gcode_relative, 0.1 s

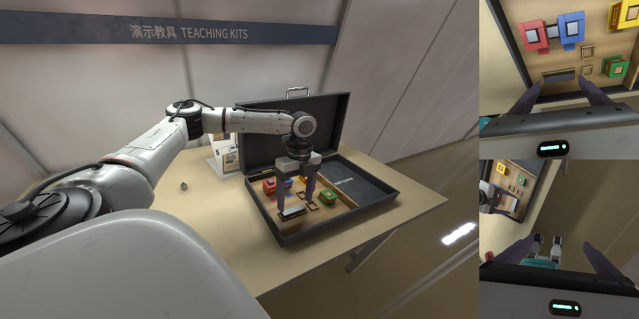R 426 -111 1235, 0 0 -100, 0 -100 0, 128. L 495 208 872, -7 -19 -98, 93 -36 0, 98. Base. Head 49 36. Camera 128 66 1295, 54 61 -58, 75 -66 0

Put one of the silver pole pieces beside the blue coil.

T2 G91 G1 X-0.7 Y0.7 Z0.5 A0.0 B0.1 C0.3 S97.6
